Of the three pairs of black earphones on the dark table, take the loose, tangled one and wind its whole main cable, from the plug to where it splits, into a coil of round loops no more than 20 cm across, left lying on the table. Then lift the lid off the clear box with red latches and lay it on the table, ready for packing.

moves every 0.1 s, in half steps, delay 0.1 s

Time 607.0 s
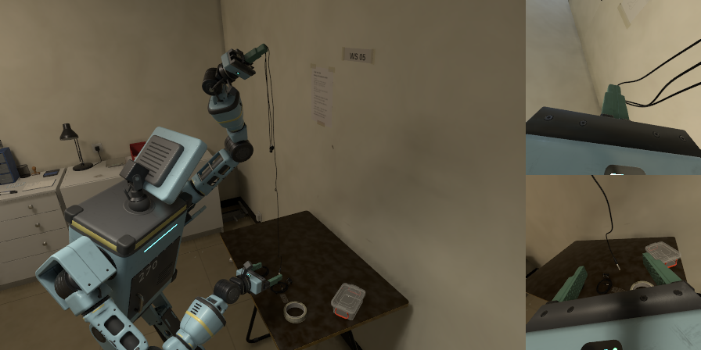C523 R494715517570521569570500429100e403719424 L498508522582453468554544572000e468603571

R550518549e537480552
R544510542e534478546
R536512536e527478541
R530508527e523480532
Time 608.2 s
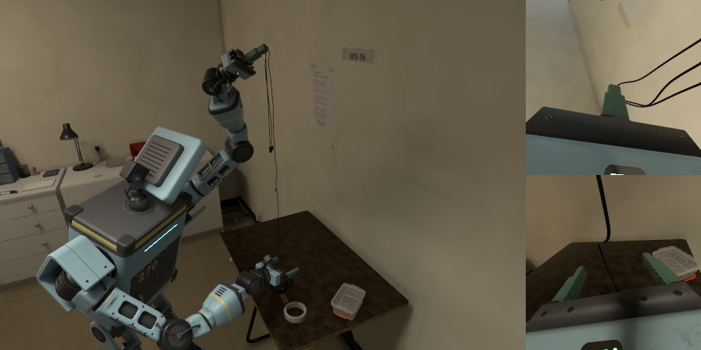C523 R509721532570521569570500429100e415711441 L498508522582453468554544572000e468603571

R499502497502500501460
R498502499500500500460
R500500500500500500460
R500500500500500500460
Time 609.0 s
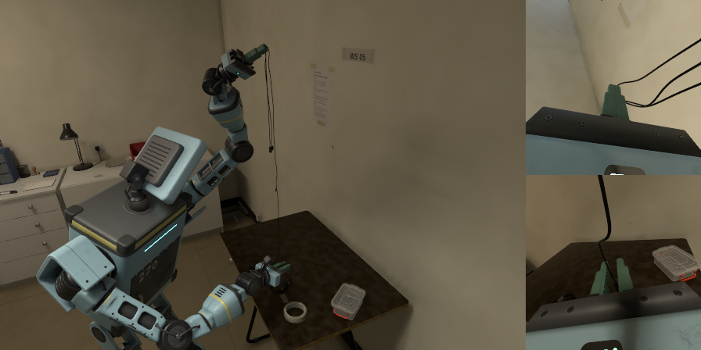C523 R509721532570521569570500429007e415711441 L498508522582453468554544572000e468603571

hold
hold
hold
hold
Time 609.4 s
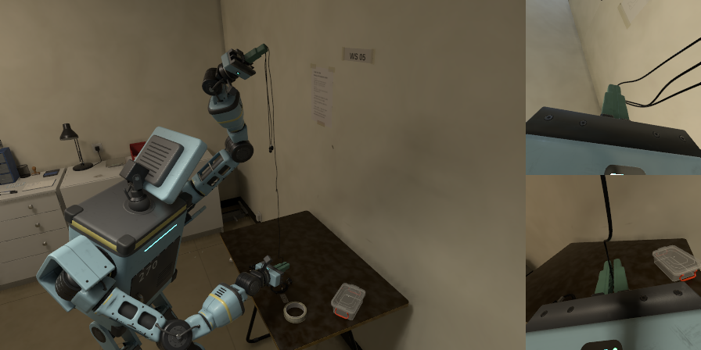C523 R509721532570521569570500429004e415711441 L498508522582453468554544572000e468603571

hold
R496514500
R492530498
R491540496
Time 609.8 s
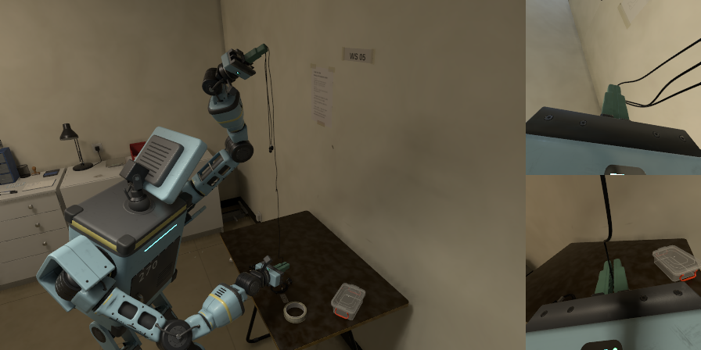C523 R509722532569521569570500429004e415712441 L498508522582453468554544572000e468603571

R493538497
R492536498
R494530499
R496516498
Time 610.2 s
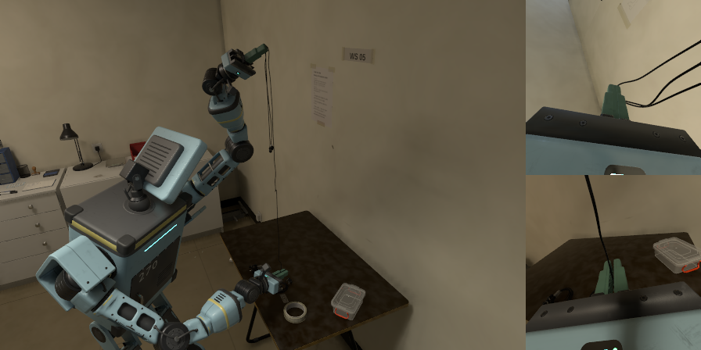C523 R507731531570521569570500429004e412714441 L498508522582453468554544572000e468603571

hold
hold
R500500500
hold
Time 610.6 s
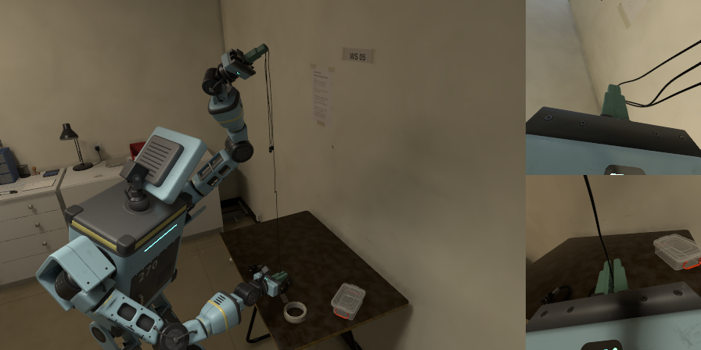C523 R507733531570521569570500429004e412715441 L498508522582453468554544572000e468603571

hold
R500502500
R500506500498498499500
R500510500
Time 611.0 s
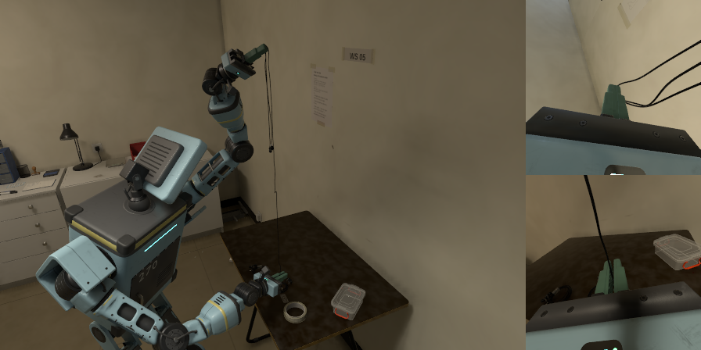C523 R507733531570521569570500429004e412715441 L498508522582453468554544572000e468603571

R503512499
R500512500
R500510500
R500512500
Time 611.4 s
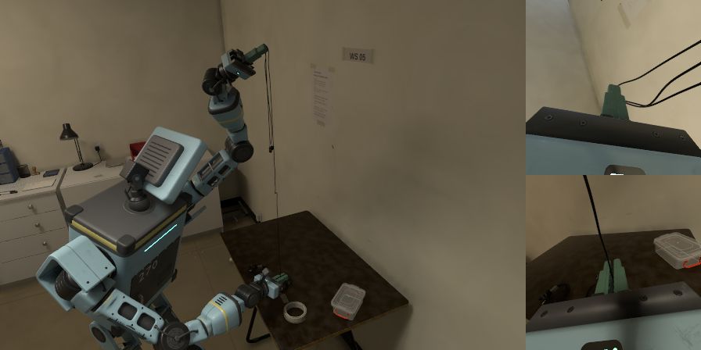C523 R507735531569521569571499430004e412714441 L498508522582453468554544572000e468603571

R500512500
R500510500
R500512500
R500512500
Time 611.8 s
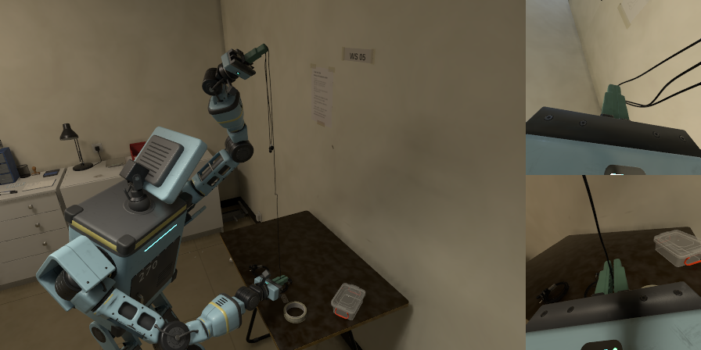C523 R507738531569521569571499430004e412714441 L498508522582453468554544572000e468603571

R500512500
R502510501
R502512501
R500512500
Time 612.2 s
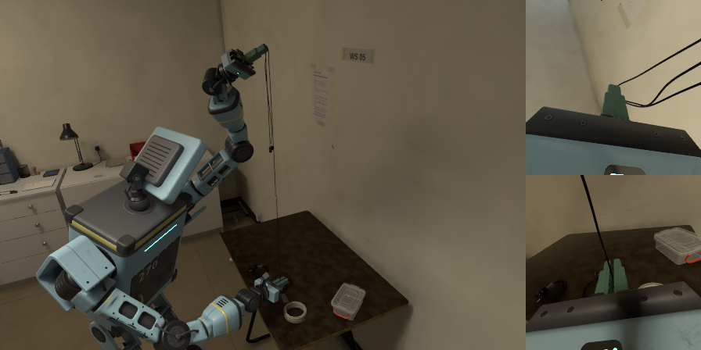C523 R507740531569521569571499430004e413714442 L498508522582453468554544572000e468603571

R498512499
R500512500
R500514500
R500514500
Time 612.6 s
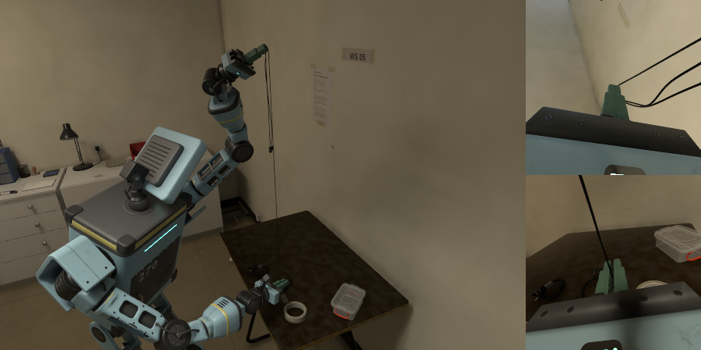C523 R507742531569521569571499430004e413713443 L498508522582453468554544572000e468603571

R500498500 L500500500
hold
hold
hold
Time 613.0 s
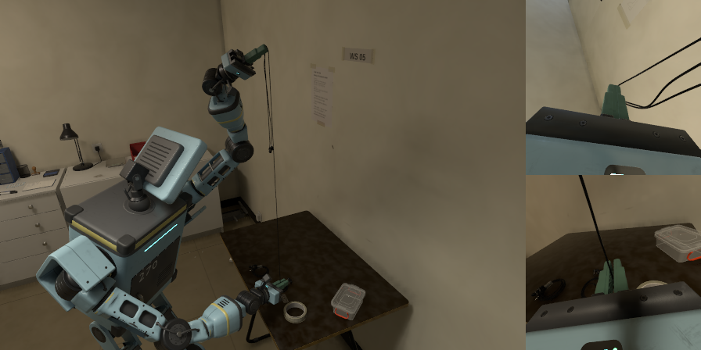C523 R507742531569521569571499430004e413713443 L498508522582453468554544572000e468603571

hold
hold
hold
hold
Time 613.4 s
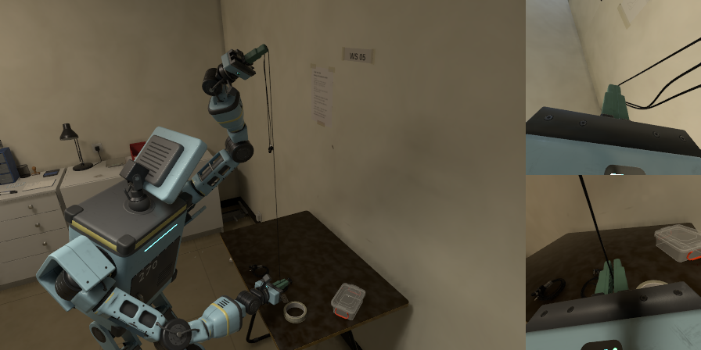C523 R507743531569521569571499430004e413713443 L498508522582453468554544572000e468603571

hold
hold
hold
hold
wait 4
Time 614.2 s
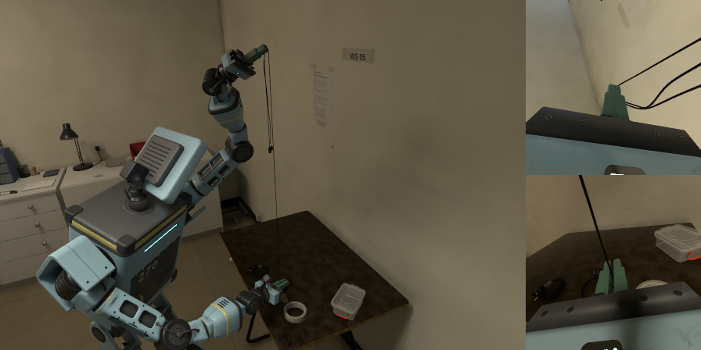C523 R507743531569521569571499430004e413713443 L498508522582453468554544572000e468603571

hold
hold
hold
hold
R500502500500500500540
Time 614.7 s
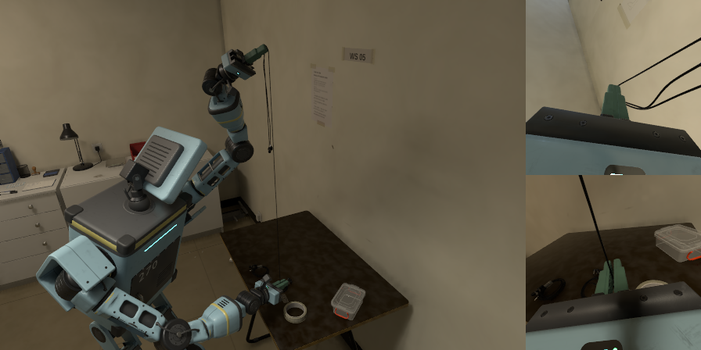C523 R507743531569521569571499430004e413713443 L498508522582453468554544572000e468603571

R500502500500500500540
R500500500500500500540
R500498500500500500540
R500498500500500500540
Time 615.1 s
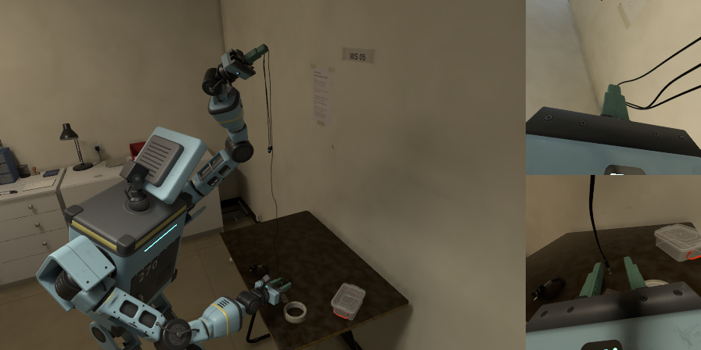C523 R507743531569521569571499430045e413713443 L498508522582453468554544572000e468603571

R500500500500500500540
R500500500500500500533
hold
hold
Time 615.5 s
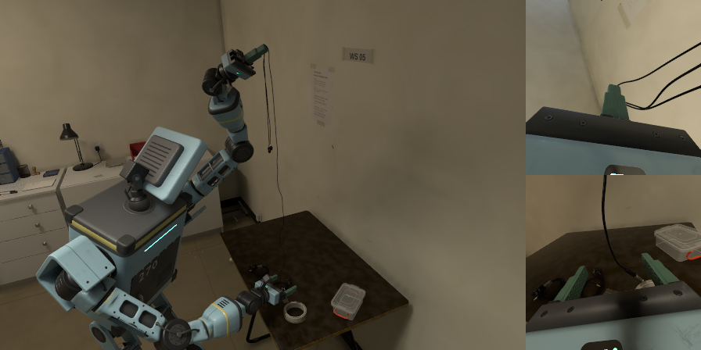C523 R507743531569521569571499430100e413713443 L498508522582453468554544572000e468603571

hold
hold
hold
R497500497
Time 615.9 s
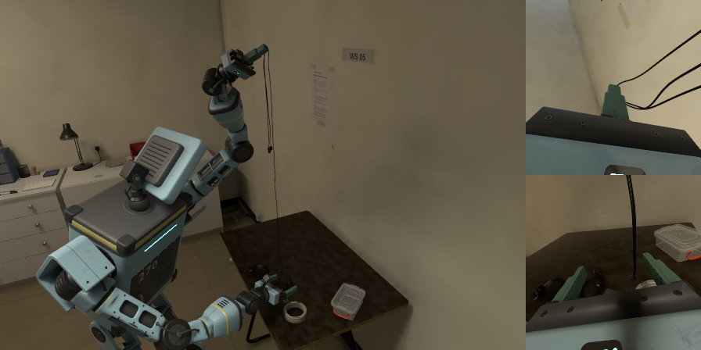C523 R507743531569521569571499430100e413713443 L498508522582453468554544572000e468603571

R484500486 L502500505
R471500471 L505500513499498502500
R460500462 L508500521499494502500
R457498458e446538460 L507498528500492500500
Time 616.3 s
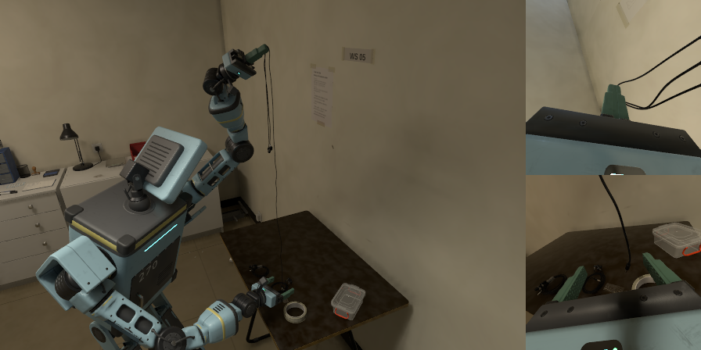C523 R503743527569521569571499429100e409717439 L499508524583453469553544573000e468603572

R457490458503502499500 L512500536500490500500
R463478461 L515500544500488500500
R477460469501504498500 L518500552500484500500
R491444481502506496500 L520500558500482500500
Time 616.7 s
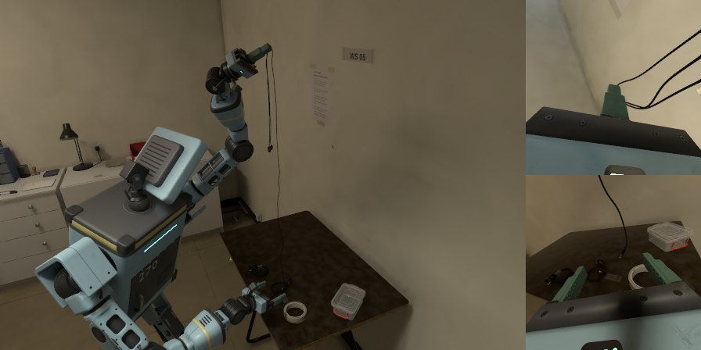C523 R494739518570520568570500429100e398724431 L502508533585453476546544577000e468604575

R499438488504506495500 L523500565500480500500
R501436489504506495500 L526500573500480500500
R501436489503508497500 L527506576500480500500
R501436489503508497500 L526512573500480500500
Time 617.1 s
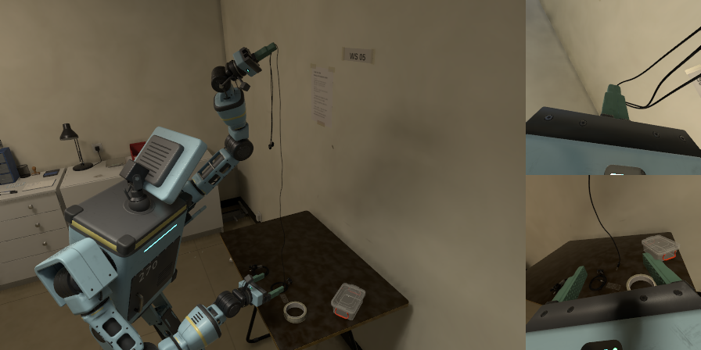C523 R494726515574517565566499425100e393728432 L507508547588453489534545583000e467605581

R501436489503506497500e497502512 L526520573501478498500
R501436487502506496500e502500510 L526526573500480500500
R501436489503508495500e502502514 L527536574501480503500
R500438491504508495500e503502517 L526544573500480504500
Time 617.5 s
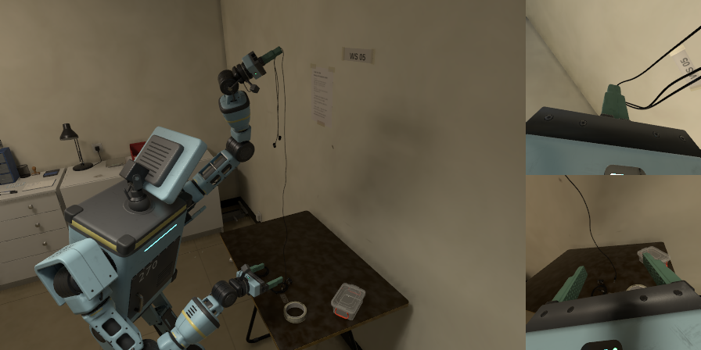C523 R494712512578514562562499422100e391729435 L512513563588453502521545587000e467610589

R501438489503506497500e505498518 L521552569499482506500
R501440489503506497500e508496517 L520560562499486511500
R500450491503506497500 L518566552499488513500
R501460494 L516570547497490512500
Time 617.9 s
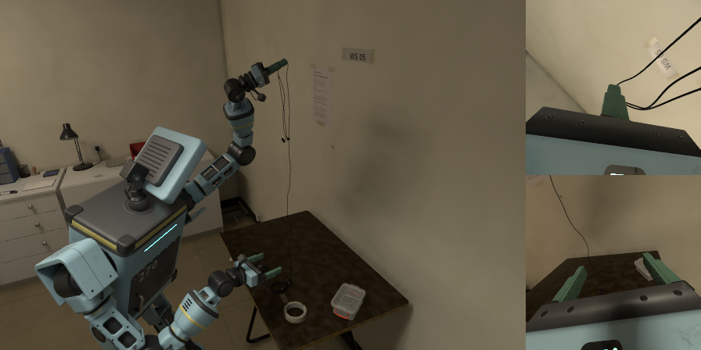C523 R494699510581510558558500419100e393728439 L517525578590459513508545589000e468618599

R500476496501502498500 L513574539497492512500
R501492498 L513580528499494513500
R500500500 L521590497498500514500
L536596464497510516500
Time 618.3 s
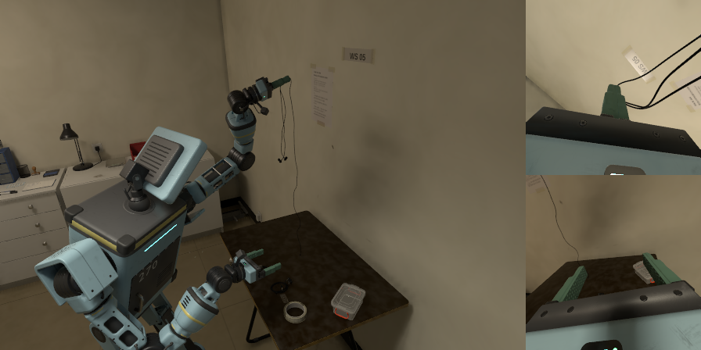C523 R494694509582509557557500418100e394728440 L520542585593467519499547588000e466628608

L559598430497518516500
L579598411497522516500
L601602410499520517500
L617602424496518518500
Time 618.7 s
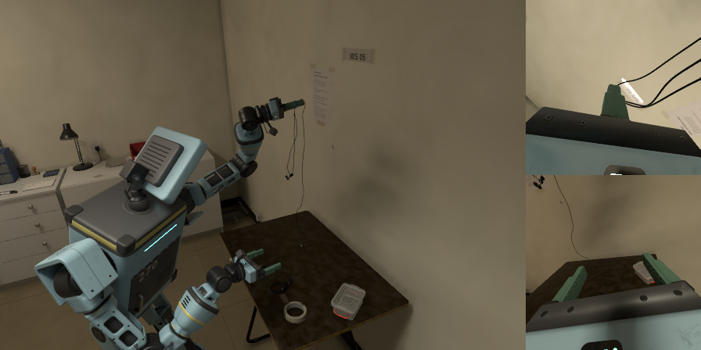C523 R494694509582509557557500418100e394728440 L535564569598479507505549587000e468637610

L623602453475514517500
L619600485452508518500
L606600514440502521500
L583594530441498519500
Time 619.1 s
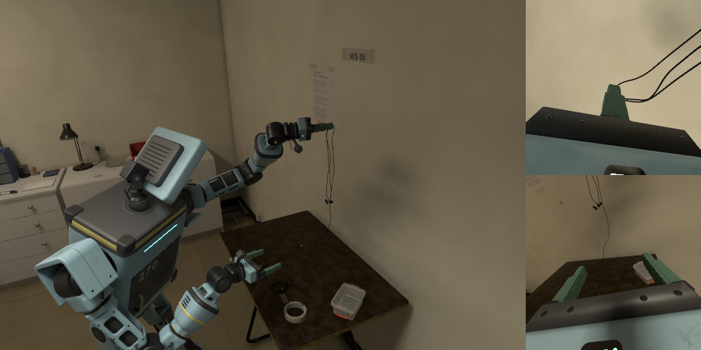C523 R494694509582509557557500418100e394728441 L561585561600493501504569572000e474645603

L546558524462496511500
L514518509487498505500
hold
hold
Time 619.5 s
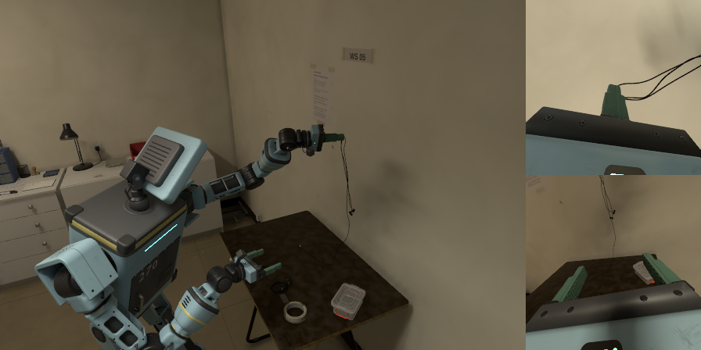C523 R494694509582509557557500418100e394728440 L570595565600501503498584554000e476649601

L500500500
hold
hold
L524542529472494507500
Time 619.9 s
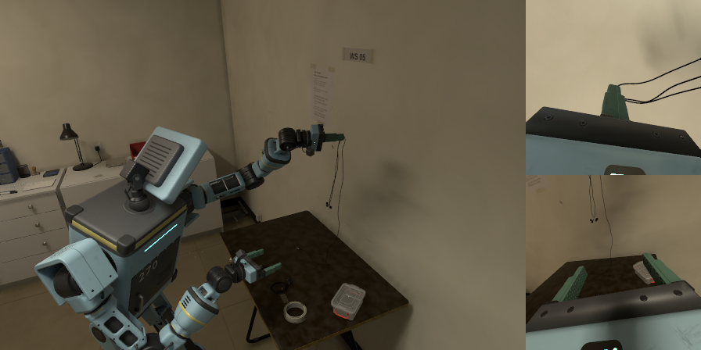C523 R494694509582509557557500418100e394728440 L570595565600501503497584554000e476649601

L548588559444486516500
L549610580434482518500
L531606587433478516500
L511602591434472514500
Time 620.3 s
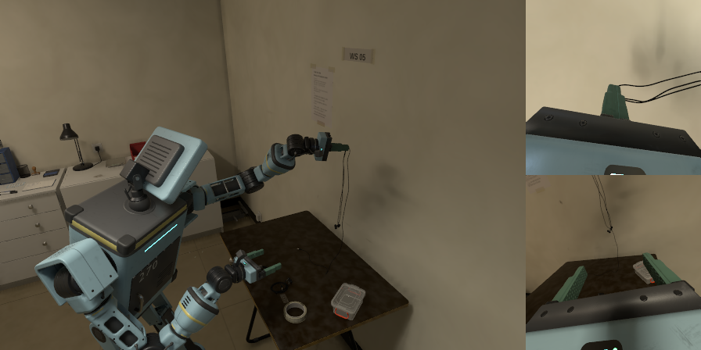C523 R494695509582509557557500418100e394728440 L578613578599514509485597517000e475655603

L499600594434470514500
L493598596434468514500
L488598593434464514500
L482598591435460512500
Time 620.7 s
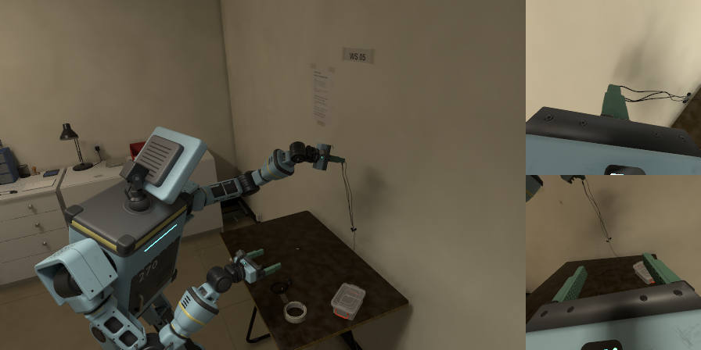C523 R494694509582509557557500418100e394728440 L578635598593531520477590464000e470662610

L476600590436458510500
L473600591437456508500
L472602590438452506500
L469602587440450506500e475522521
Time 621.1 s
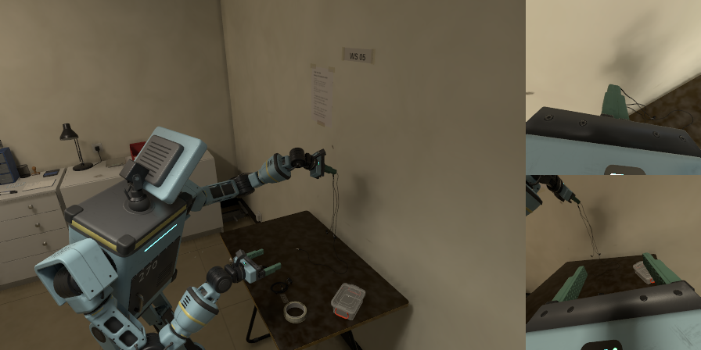C523 R494694509582509557557500418100e394728440 L573657618583549527490560421000e463667617

L467604586442448506500
L464606587443444505500
L463606589444440503500
L462602588446440502500
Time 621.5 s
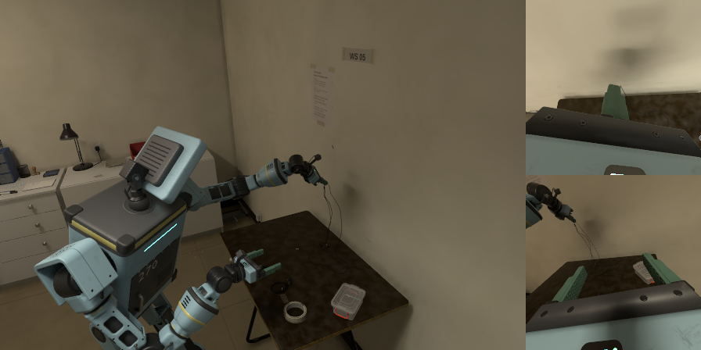C523 R494694509582509557557500418100e393728440 L566679637569565532525520405000e458672622

L460602583449438501500
L454602580452436500500
L449600578453434501500
L444598573457432502500
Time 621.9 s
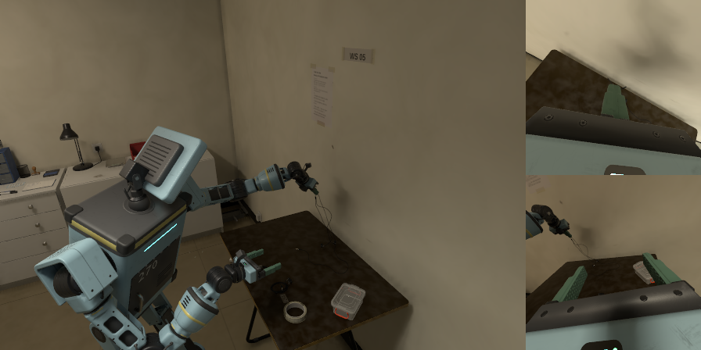C523 R494694509582509557557500418100e393728440 L558702655554578532566485426000e454676623

L439600566458430500500
L430600560461430498500e487528500
L422600554464428497500e478532505
L416598543469428497500e463538509
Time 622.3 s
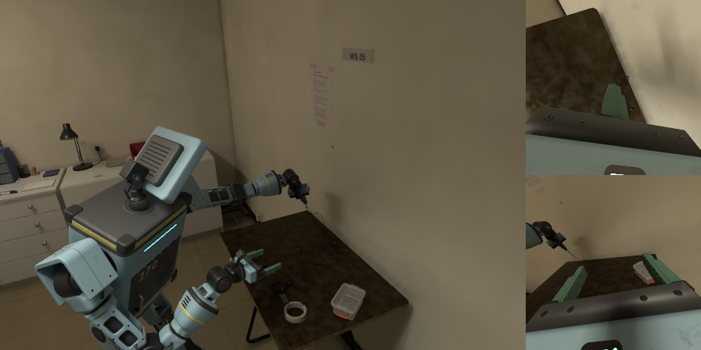C523 R494694509582509557557500418100e393728440 L544724670538588529592468476000e453680623

L413594531472430494500
L414594509477434494500
L416590492478438494500
L419584476476442500500
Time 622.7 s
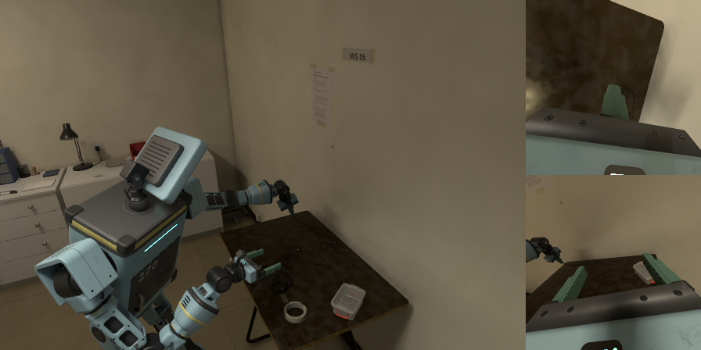C523 R494694509582509557557500418100e394728440 L526745674529592526588464531000e442690625

L425574461472450507500e464548488
L436564453473464516500
L446552449473478521500
L458540452477490522500
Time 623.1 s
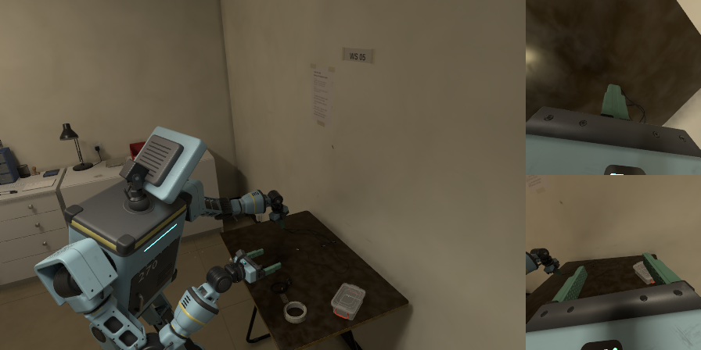C523 R494694509582509557557500418100e394728440 L511760665515598515575479563000e433700624

L465532455479498521500
L476520467486502516500
L484512477491502511500
L492506488
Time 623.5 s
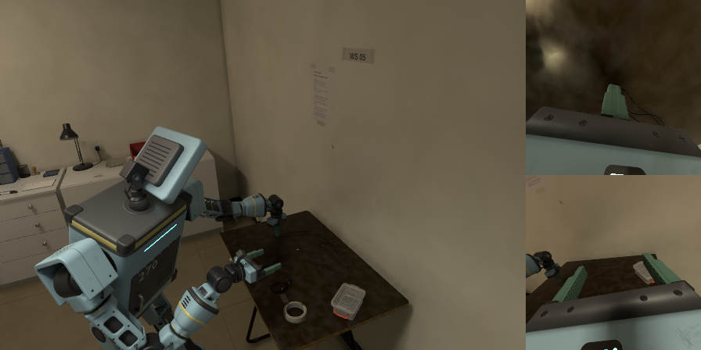C523 R494694509582509557557500418100e393728440 L504766657501600502575498566000e434702622

hold
hold
hold
hold
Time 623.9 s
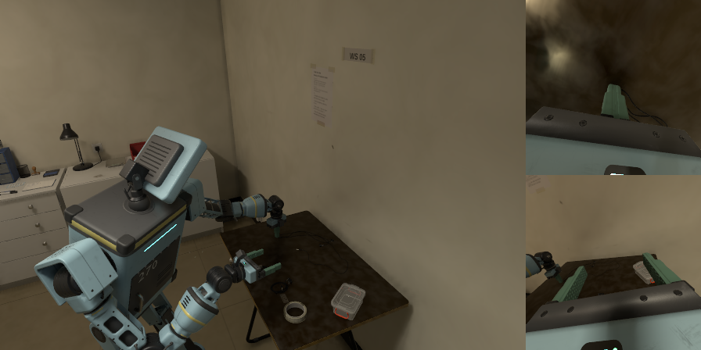C523 R494694509582509557557500418100e393728440 L504767656500600500575500566000e435702622

hold
hold
hold
L497500497
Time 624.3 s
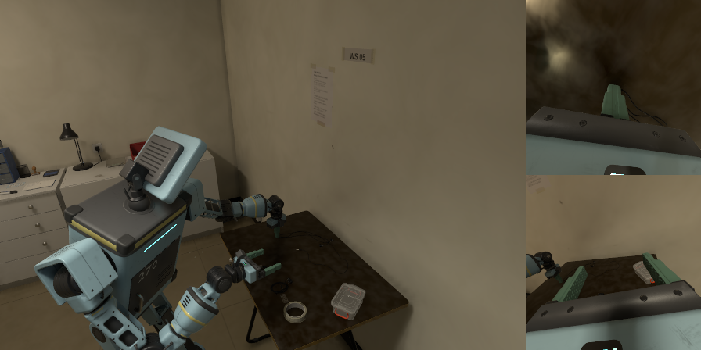C523 R494694509582509557557500418100e393728440 L504767656500600500575500566000e435702622

L485500489
L471498482
L463496476
L461496475e446524502
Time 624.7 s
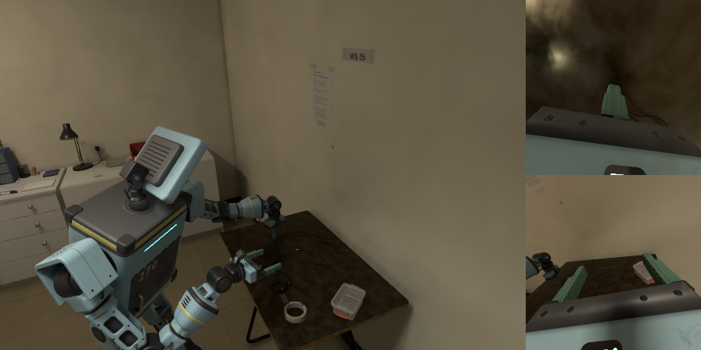C523 R494694509582509557557500418100e393728440 L500766653500600500575500566000e430704623

L464498477
L471498482
L484498491
hold
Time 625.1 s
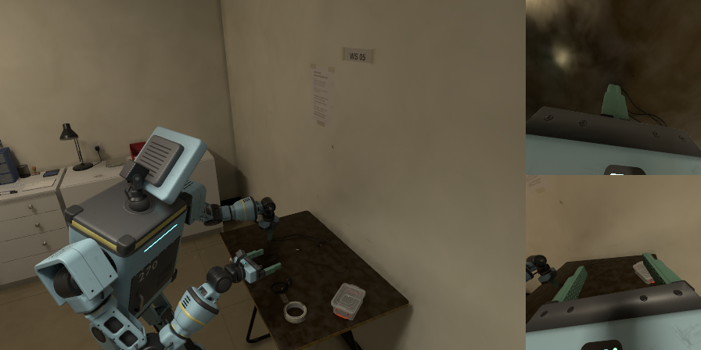C523 R494694509582509557557500418100e394728440 L493766648500600500575500566000e419708623

L500500500
hold
hold
hold
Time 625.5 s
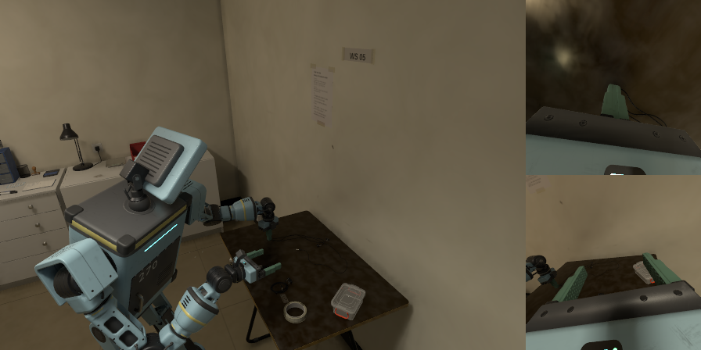C523 R494694509582509557557500418100e394728440 L493766648500600500575500566000e419708623

hold
hold
hold
hold
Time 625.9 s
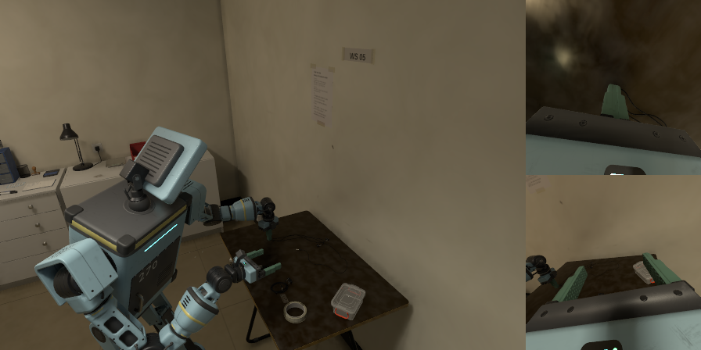C523 R494694509582509557557500418100e394728440 L493766648500600500575500566000e419708623

L484496488500516500540
L469492481500536500540
L466492493498560499540
L472496509498582499540
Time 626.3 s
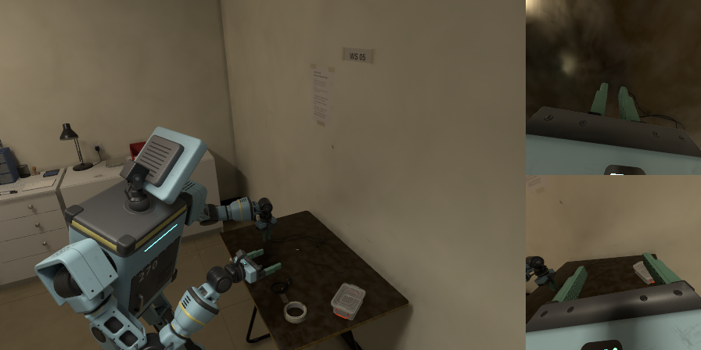C523 R494694509582509557557500418100e394728440 L488765646500600500586500551028e414708624

L478498525497598501540e481468527
L483498536497606501540e490464526
L493498545498606499540e504462526
L503498552498604499532e516446532
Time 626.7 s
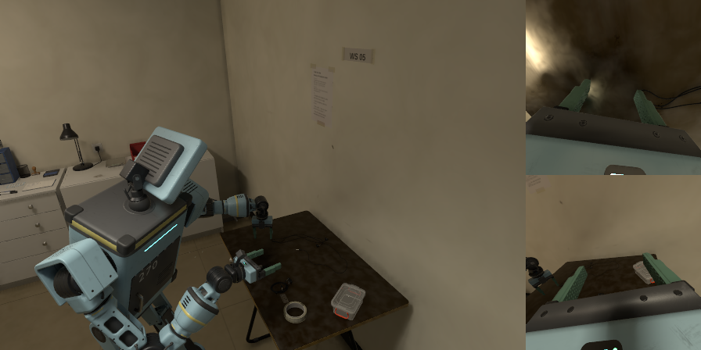C523 R494694509582509557557500418100e394728440 L484765652500600500598500479086e409702630

L518500546498598499500e534444527
L530502536500588500500e545462512
L529502524500568500500
L522502515500548500500
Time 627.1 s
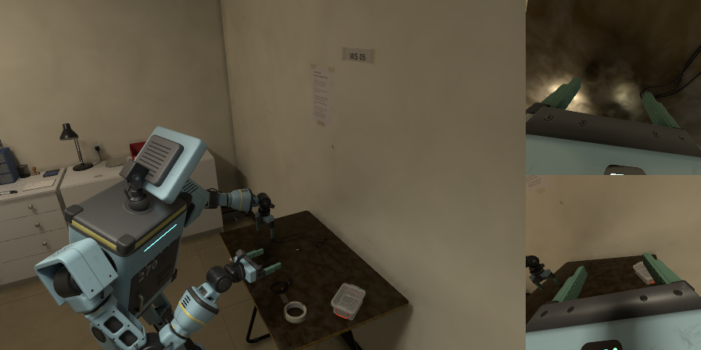C523 R494694509582509557557500418100e394728440 L488765660500600500562500421110e416691635

L513500506500526500500
hold
hold
L500500500
L502500501498502499500
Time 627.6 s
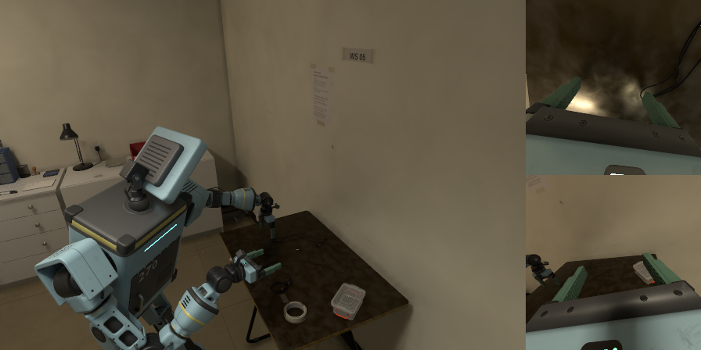C523 R494694509582509557557500418100e393728440 L490765662499600500548501412110e421690634

L514500504499520497500
L526500505499542497500
L540500505500560500500
L547500502500572500500
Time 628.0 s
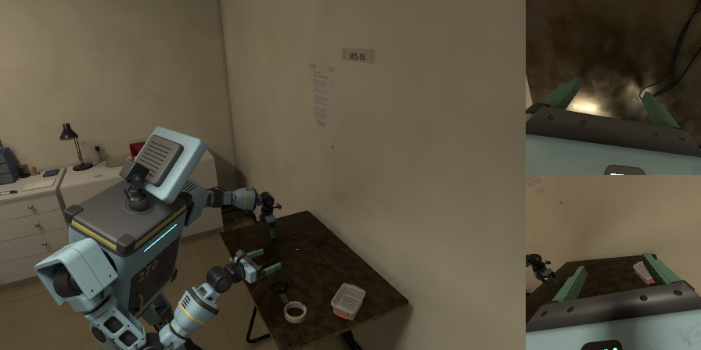C523 R494694509582509557557500418100e393728440 L493765662501600500534499406110e424689634

L547502498498572499500
L543502493498566499500
L532502493500546500500
L520504496500526500500
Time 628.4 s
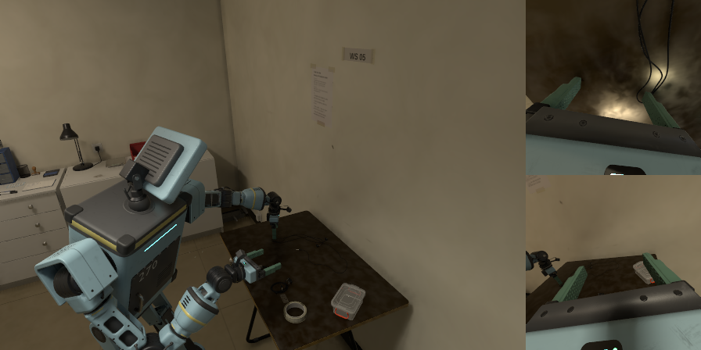C523 R494694509582509557557500418100e394728440 L503765662500600499483499401110e436689630

L507508499500512500500
L501508498
hold
L500502500
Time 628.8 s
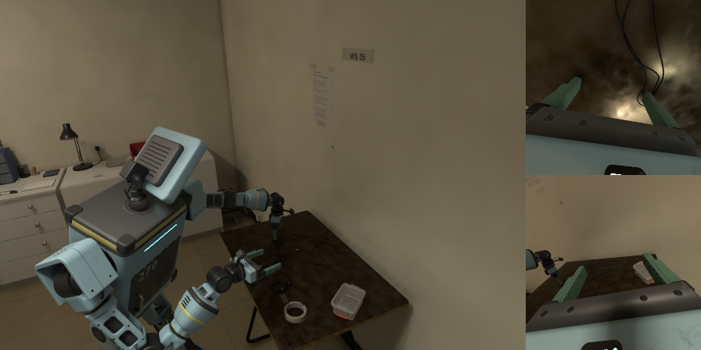C523 R494694509582509557557500418100e394728440 L505766662500600500471500404110e439689627

hold
hold
hold
L500506500
L500514500502500501500
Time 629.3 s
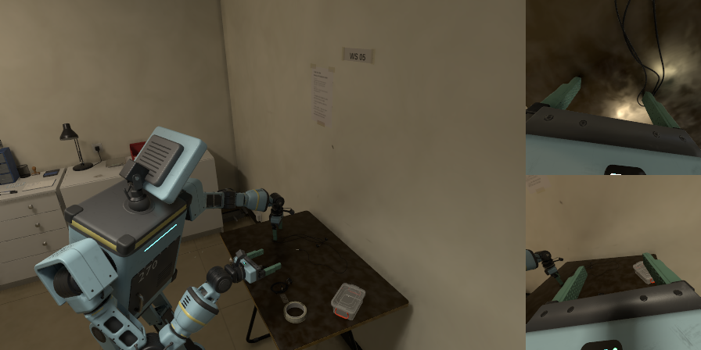C523 R494694509582509557557500418100e394728440 L505767662500600500471500404110e440689627

L500516500
L498516499
hold
L496514498500502500500
